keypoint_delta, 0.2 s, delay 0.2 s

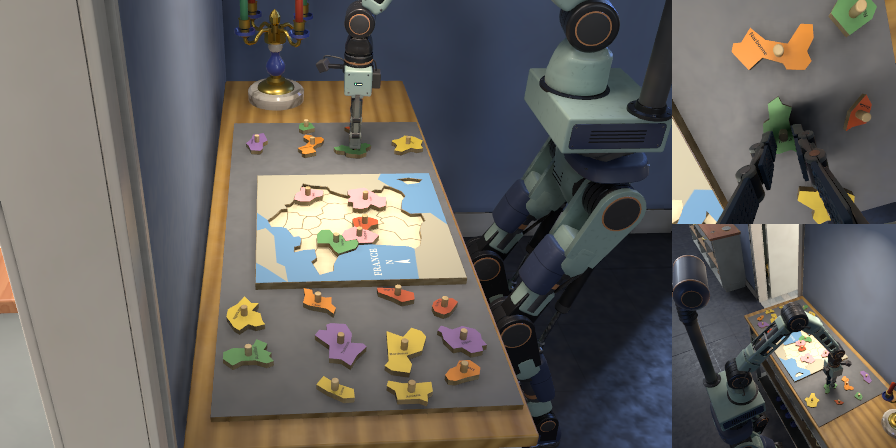R 68 795 1570, 0 100 0, 0 0 100, 24. Base. Camera 1650, 2 55 83, 100 -3 0

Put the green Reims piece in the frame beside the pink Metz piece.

R500508500499500500499500500
